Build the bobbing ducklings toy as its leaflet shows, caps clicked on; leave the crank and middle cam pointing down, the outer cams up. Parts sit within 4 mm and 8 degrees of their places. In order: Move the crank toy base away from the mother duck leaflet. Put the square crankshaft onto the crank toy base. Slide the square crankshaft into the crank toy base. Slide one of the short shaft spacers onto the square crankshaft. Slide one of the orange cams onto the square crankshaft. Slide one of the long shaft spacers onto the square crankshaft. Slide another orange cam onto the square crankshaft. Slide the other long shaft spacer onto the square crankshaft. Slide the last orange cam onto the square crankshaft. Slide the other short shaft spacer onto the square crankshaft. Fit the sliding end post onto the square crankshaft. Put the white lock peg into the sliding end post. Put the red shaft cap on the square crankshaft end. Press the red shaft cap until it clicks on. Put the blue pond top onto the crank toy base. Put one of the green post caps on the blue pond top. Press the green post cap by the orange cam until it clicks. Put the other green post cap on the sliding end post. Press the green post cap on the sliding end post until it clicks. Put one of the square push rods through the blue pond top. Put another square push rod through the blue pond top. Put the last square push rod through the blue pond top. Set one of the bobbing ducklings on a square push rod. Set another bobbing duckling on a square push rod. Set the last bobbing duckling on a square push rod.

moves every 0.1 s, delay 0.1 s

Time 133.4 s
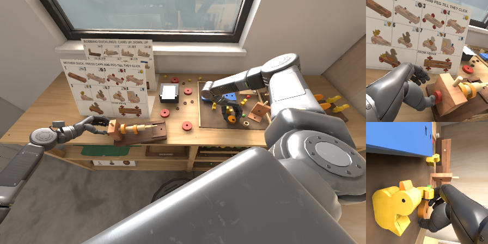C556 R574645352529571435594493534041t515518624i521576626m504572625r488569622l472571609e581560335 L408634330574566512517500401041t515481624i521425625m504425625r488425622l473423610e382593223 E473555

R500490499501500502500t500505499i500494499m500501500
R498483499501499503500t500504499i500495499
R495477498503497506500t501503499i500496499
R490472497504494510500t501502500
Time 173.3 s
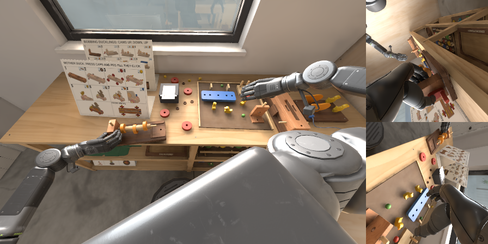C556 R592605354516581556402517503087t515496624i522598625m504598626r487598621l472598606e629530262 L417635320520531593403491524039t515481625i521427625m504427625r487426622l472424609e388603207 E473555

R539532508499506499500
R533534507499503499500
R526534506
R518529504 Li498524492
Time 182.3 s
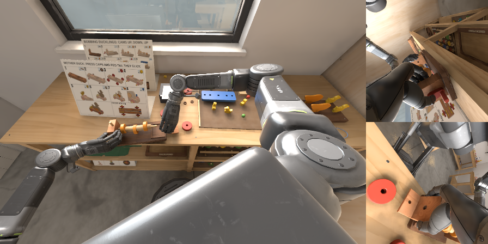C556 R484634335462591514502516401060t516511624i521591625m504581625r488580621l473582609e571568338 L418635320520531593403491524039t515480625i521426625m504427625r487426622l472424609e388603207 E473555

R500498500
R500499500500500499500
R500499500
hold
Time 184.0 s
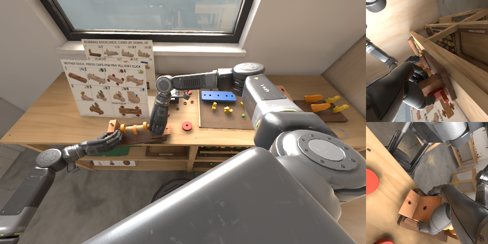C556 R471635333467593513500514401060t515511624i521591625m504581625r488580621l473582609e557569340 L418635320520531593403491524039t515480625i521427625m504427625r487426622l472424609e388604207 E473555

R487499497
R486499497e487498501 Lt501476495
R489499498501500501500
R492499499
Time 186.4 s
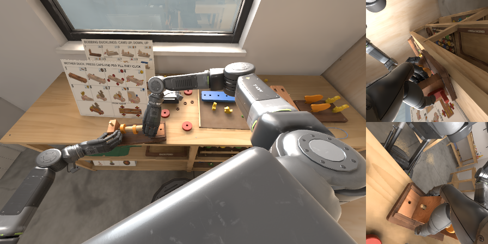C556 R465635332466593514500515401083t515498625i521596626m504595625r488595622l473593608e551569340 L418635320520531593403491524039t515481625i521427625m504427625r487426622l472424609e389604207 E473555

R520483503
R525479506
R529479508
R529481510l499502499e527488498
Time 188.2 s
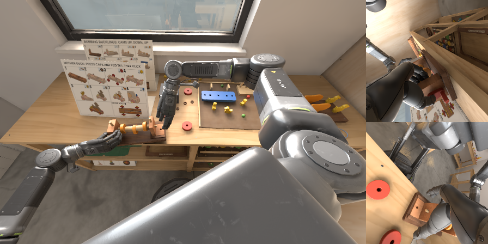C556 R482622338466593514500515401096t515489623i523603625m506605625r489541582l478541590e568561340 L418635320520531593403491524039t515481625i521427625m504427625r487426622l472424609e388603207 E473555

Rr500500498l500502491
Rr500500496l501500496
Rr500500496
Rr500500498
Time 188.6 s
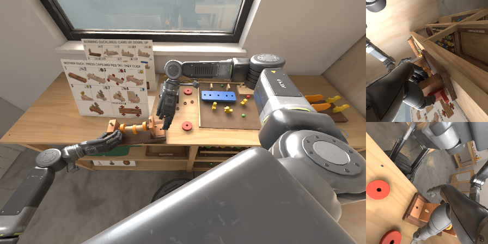C556 R482622338466593514500515401096t515488623i523606624m506606625r490540568l479539561e568561340 L418635320520531593403491524039t515481625i521427625m504427625r487426622l472424609e388603207 E473555

Rr500500499l500500499 Li499523494
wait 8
Lt502475494
hold
Rt500509502i500494501m500497500
R502499500500502500500t500515502i500488501m500492500 Li500522494
R503498501500505500500t500517501i500485501m500488500
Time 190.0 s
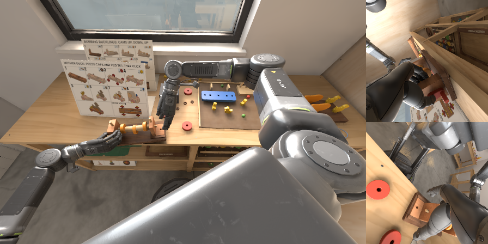C556 R482622338466593514500515401096t515492624i523603625m506605625r490540567l479539560e569561340 L418635320520531593403491524039t515481625i520427625m504427625r487426622l472424609e388603207 E473555

R506497502499509499500t500513500i500488500m500488500
R509497503499513498500t500511500i500488500m500488500
R512497504499517498500t500513500i500488500m500488500
R515496506499519498500t500516500i500488500m500488500 Li500522493
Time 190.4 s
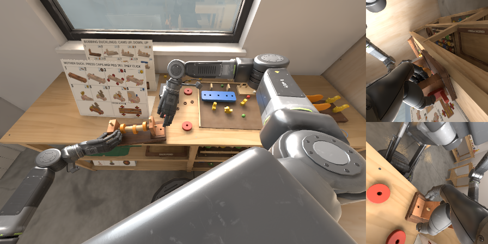C556 R484621339470594517489514402067t515507624i523588625m506592625r490540567l479539560e572561339 L418635320520531593403491524039t515481625i521427625m504427625r487426622l472424609e388603207 E473555

R518496507499520499500i500488500m500488500
R521496508499520499500t500503500i500494500m500488500e525493491
R523497509498520499500t500501500i500495500m500490500e525492490
R524497511498520499500t500501500i500497500m500495500
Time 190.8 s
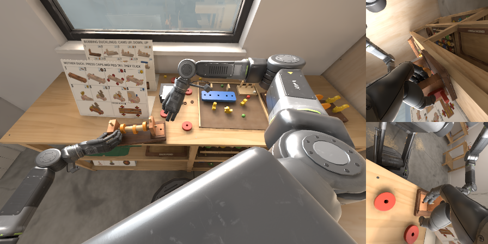C556 R491620342478595523462513408038t515522624i523573625m506577625r490540567l479539560e581559336 L418635320520531593403491524039t515481625i521427625m504427625r487426622l472424609e388603207 E473555

R528498513498521499500i500498500m500500499r500500499 Li500522494
R530499513498521498500t501511498i500494499m500496499r500500498l500500498
R532499514498521498500t500502500i500499500m500499500r500500499l501500500
R532499515498520499500t501508498i500495499m500494499r500501498l500500499
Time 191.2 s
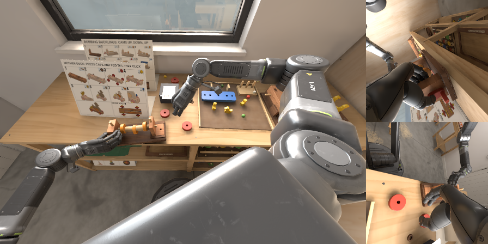C556 R503620347487596525437512423032t515524624i523570625m506572625r490540566l479539559e592557330 L418635320520530593403491524039t516481625i522427625m504427625r487426622l472424609e388603207 E473555

R534500516498520500500t500495501i500502501m500501501r500500501l500500501
R535500517498520500500t500496501
R538500518498520499500
R538500518498520499500i500501500
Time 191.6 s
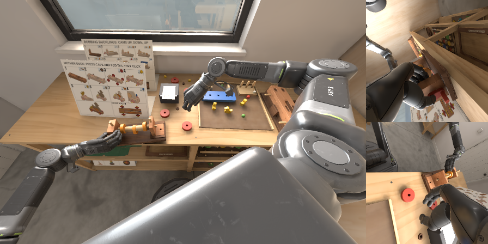C556 R518620355496597525416510447030t515524624i523570626m506570625r490540566l478539559e605555320 L417635320520530593403491524039t516481625i522427625m504427625r487426622l472424609e388603207 E473555

R539502519498521500500 Li498521494
R540502519498521500500 Lt500475494
R541501519498520500500
R541501520498520500500
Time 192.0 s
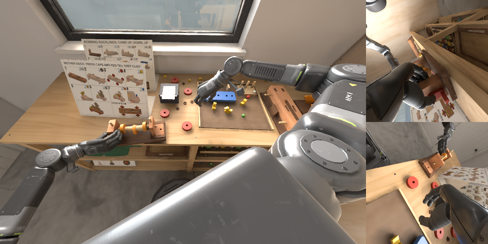C556 R533621362502598522405509470032t515523625i523570626m506570625r490540566l478539560e612554314 L417635320520531593403491524039t515481625i521427625m504427625r487426622l472424609e388603207 E473555

R542502520498521500500
R542502520498520501500
R543503520498520501500 Li500521494
R542503520498520501500
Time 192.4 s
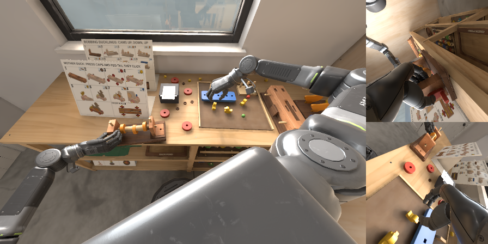C556 R550622370507598517400507498032t515523625i523570626m506571625r490540566l478539560e617553307 L417635320520531593403491524039t515481625i520427625m504427625r487426622l472424609e388603207 E473555

R541503520498520501500
R542503520498520501500
R542503520499521501500
R541503520499521501500
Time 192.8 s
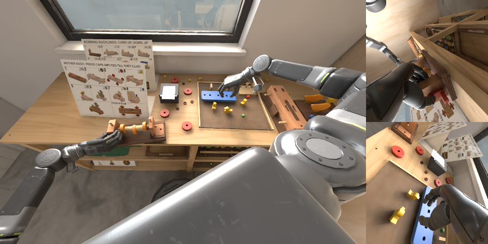C556 R568624378509599512404506526032t515523625i523570626m506571625r490540566l478539560e619552303 L417635320520531593403491524039t515481625i521427625m504427625r487426622l472424609e388603207 E473555

R539504519499520501500
R538504519499520501500
R537503518499520501500
R536503517499520502500 Lt501475494
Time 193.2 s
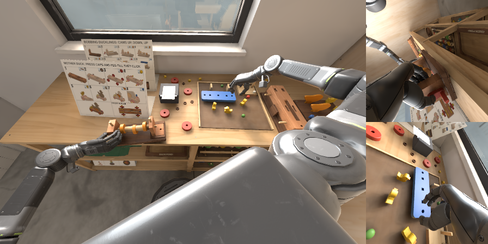C556 R587626387510599506417505556032t515523625i523570626m506571625r490540566l478539560e620551302 L417635320520531593403491524039t515481625i521427625m504427625r487426622l472424609e388603207 E473555

R535504517500520502500 Li500520494
R535505516500520502500
R533504515499520502500
R531504514499520502500
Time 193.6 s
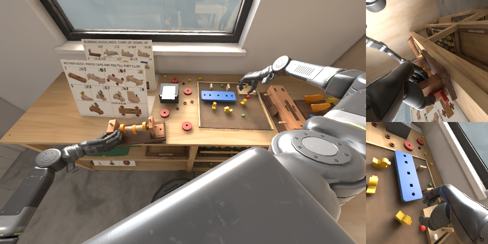C556 R601628394508600502436503577032t515523625i523570626m506571625r490540566l478539560e619553304 L417635320520531593403491524039t515481625i521427625m504427625r487426622l472424609e388603207 E473555

R529504514500521501500
R526504513501521501500 Li500520495
R524504511501520502500
R522504510500520502500e496501507
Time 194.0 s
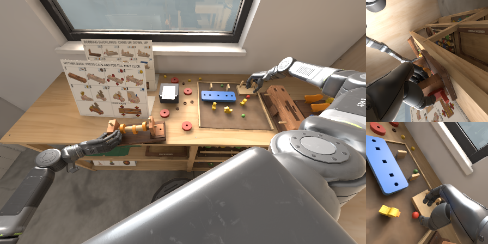C556 R612630399505600500458502591032t515523625i523570626m506571625r490540566l478539560e617554306 L417635320520531593403491524039t515481625i521427625m504427625r487426622l472424609e388603207 E473555

R520505509500520502500e495500507
R517503509501520502500
R514504506501519501500
R511503504501516501500
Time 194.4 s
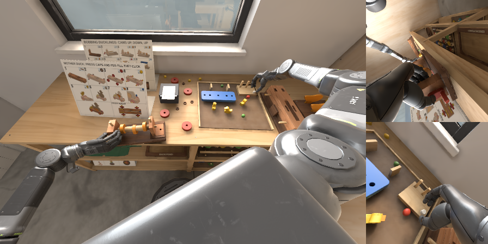C556 R620632403501600499485501599032t515523625i523570626m506571625r490540566l478539560e615555309 L417635320520531593403491524039t515481625i522427625m504427625r487426622l472424609e388603207 E473555

R507502503501512501500
R504501501500508500500
hold
R500499500 Li499519495
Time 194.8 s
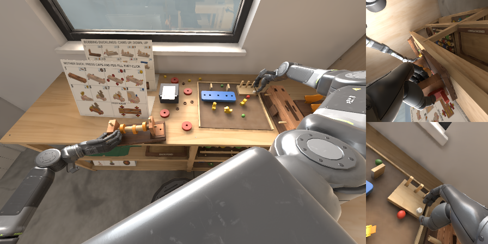C556 R624634405500600500504500600032t515523625i523570626m506571625r490540566l478539560e615555310 L417635320520531593403491524039t515481625i522427625m504427625r487426622l472424609e388603207 E473555

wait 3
Li499519495
hold
R498498499 Lt500474494
hold
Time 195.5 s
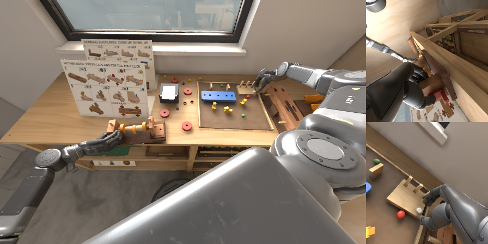C556 R624634405500600500504500600032t515523625i523570626m506571625r490540566l478539560e614555310 L417635320520531593403491524039t515481625i521427625m504427625r487426622l472424609e388603207 E473555

hold
hold
R499505500
R499511500
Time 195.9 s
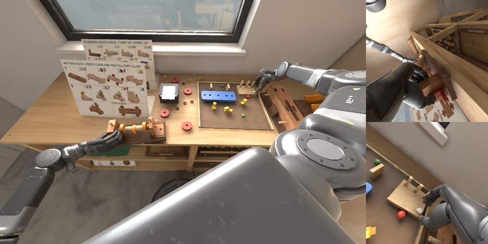C556 R623634405500600500504500600032t515523625i523570626m506571625r490540566l478539560e614555310 L417635320520531593403491524039t515481625i521427625m504427625r487426622l472424609e388603207 E473555

R499515500501500501500 Lt501474493
R499514500
R499509500
Rt500504500i500496500m500497500
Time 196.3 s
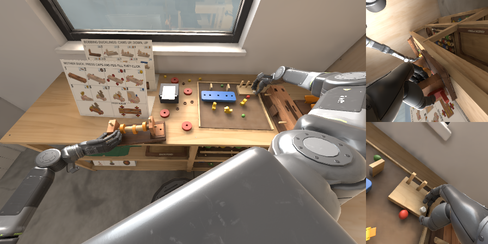C556 R623640405499600500504500600032t515523625i523570626m506571625r490540566l478539560e613557312 L417635320520531593403491524039t515481625i521427625m504427625r487426622l472424609e388603207 E473555

R499500499t500506500i500494500m500495500
R500500499t500506500m500495500
Rt500506500i500494500m500494500
Rt500505500i500494500m500494500
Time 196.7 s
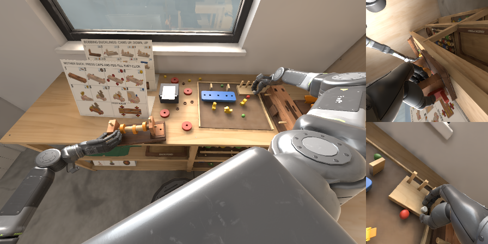C556 R623641405500600501504500600021t515529625i523565626m506566626r490540566l478539560e612558312 L417635320520531593403491524039t515481625i521427625m504427625r487426622l472424609e388603207 E473555

Rt500505500i500494500m500494500
Rt500505500i500494500m500494500
Rt500505500i500494500m500494500
Rt500500499i500499499m500494499
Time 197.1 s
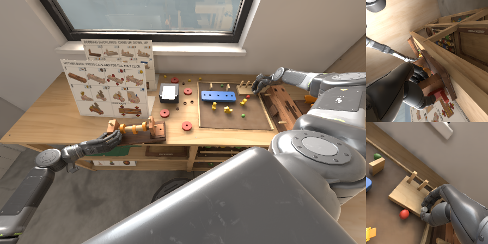C556 R623641405499600501504499600011t515533625i524559626m506559626r490540566l478539560e612558312 L417635320520531593403491524039t515481625i521427625m504427625r487426622l472424609e388603207 E473555

Rt500505498i500497498m500498498
Rt501510497i499495498m500497498r500501498l501500498
Rt501514496r500500497
R499497499t501510497l501501497
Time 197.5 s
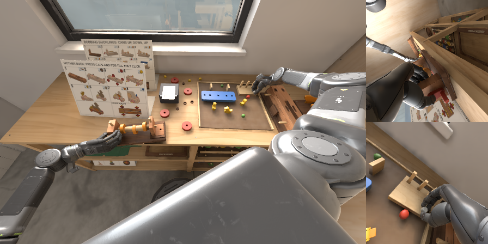C556 R623641405499600501504500600008t515534624i524558626m506558626r490540565l479539558e612558312 L417635320520531593403491524039t515481625i521427625m504427625r487426622l472424609e388603207 E473555

R499495499m500496498r500500497
R497490500i499494498r500500497l501500497
R491484502r500500497l500500498
R481478504499498499500
